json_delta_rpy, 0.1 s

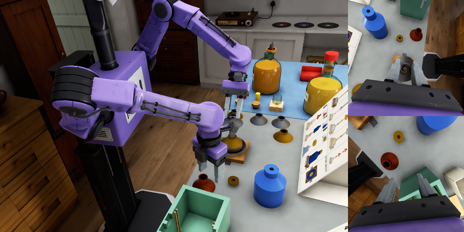R 464 -230 149, 0 0 -100, 84 -54 0, 57. L 497 35 189, -6 -54 -84, -99 11 1, 31. Base. Camera 594 -819 768, -30 78 -55, 95 29 -11

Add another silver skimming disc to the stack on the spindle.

{"left": {"position": {"x": -0.3, "y": 0.0, "z": -11.0}, "grip": 0.23}}
